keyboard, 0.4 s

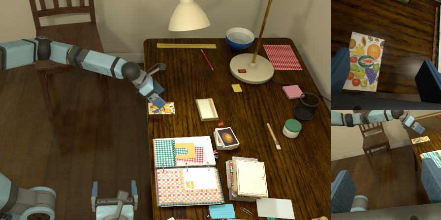R -100 908 557, -11 7 99, 99 5 10, 94. L 28 1081 1107, 70 71 -9, 8 -20 -98, 94. Camera 1169, 3 72 69, 100 -5 0

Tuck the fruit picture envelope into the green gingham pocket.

L> f5 w20 i9 e1 j1
